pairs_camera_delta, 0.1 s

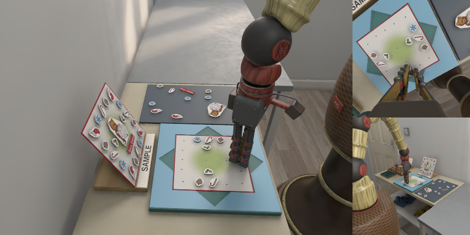R 154 88 621, 0 79 62, 53 -53 67, 14. Camera 495, 0 -78 -63

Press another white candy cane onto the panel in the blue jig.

position x=-1 y=+2 z=+2 rotation rx=-0.2 ry=-0.3 rz=+0.3 grip=+15
